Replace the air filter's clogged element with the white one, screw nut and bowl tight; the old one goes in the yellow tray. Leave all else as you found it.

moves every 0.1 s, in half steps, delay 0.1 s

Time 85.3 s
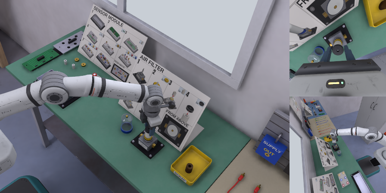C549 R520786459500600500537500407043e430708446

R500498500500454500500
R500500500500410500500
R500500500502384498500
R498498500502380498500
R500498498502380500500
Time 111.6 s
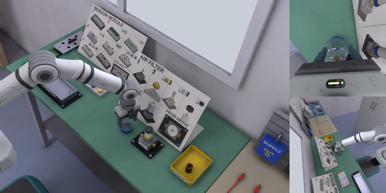C549 R495803481500600500582500557072e420694457

R498498500500500500460
R500498500500500500460
R500500500500500500460
R500500500500500500460
R500500498500500500490
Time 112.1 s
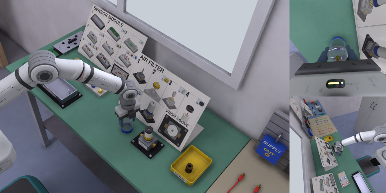C549 R495803481500600500582500557056e420694457

R500490498500496500490
R500470500500488500490
R500444500500478500500
R500420500502466500500
R500402500502460500500
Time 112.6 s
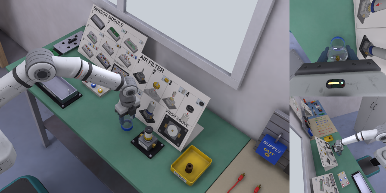C549 R495796481500600500576500565056e419691457

R500394500500458500500
R505394494500458500500
R518398484500458500500
R537412467500458502500
R557434451500458502500
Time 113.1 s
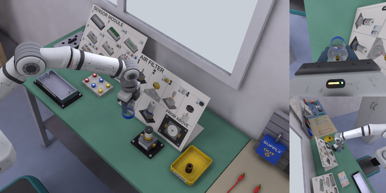C549 R497770479501600500548500588056e412682454

R570462440500458500500
R579484431500458500500
R575500433500458500500
R570510440500458500500
R550520457500458498500
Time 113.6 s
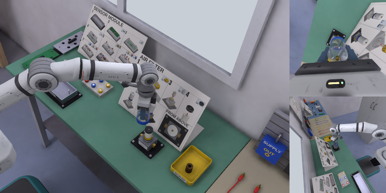C549 R515763464499600500513500599056e423694448

R529530475500458498500
R511528491500468498500
R502516498500482500500
hold
hold
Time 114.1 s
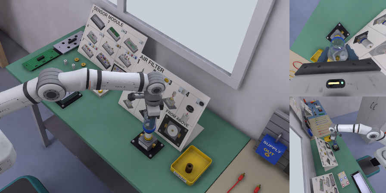C549 R520769459500600500487500599056e429704445

hold
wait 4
R500520500
R500540500
R498560500
R500562500
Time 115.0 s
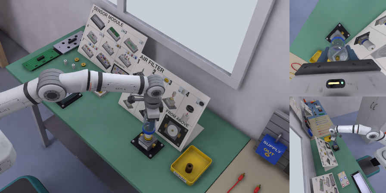C549 R520774459500600500487500599056e429704445

R500558498
R500548498
R500536500
R500524500
R500518500
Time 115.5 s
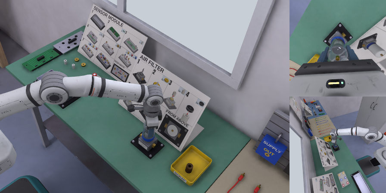C549 R520786459500600500487500599056e430708446

R500518500
R498512500
R500504500500508498500
R500504500500546500500
R500504500500590500500
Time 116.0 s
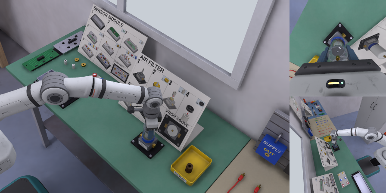C549 R520789459500600500491500600056e431709446

R500504500500616500500
R500504500498620500500
R500504500498620500500
R500504500498622500500
R500504500498622502500
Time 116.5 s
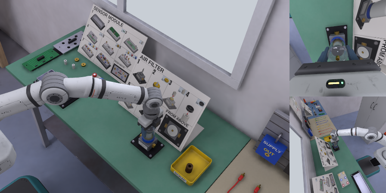C549 R520789459500600501577499564056e431708445

R500504500498622502500
R500504500498622502500
R500504500498622502500
R500504500498622504500
R500504500498622504500
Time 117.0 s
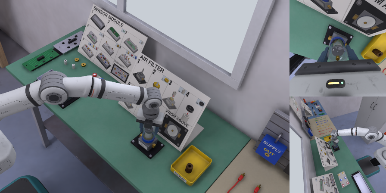C549 R520789459501600501594499466056e430707445

R500504500498622504500
R500504500500614504500
R500502500500576504500
hold
hold
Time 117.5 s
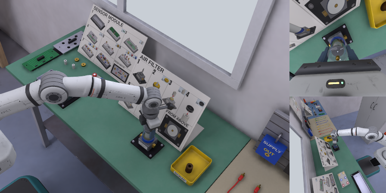C549 R520789459501600500538499407056e430707446

hold
R500504500500502502510
R500504500500502502508
hold
hold
R498498500500474502500
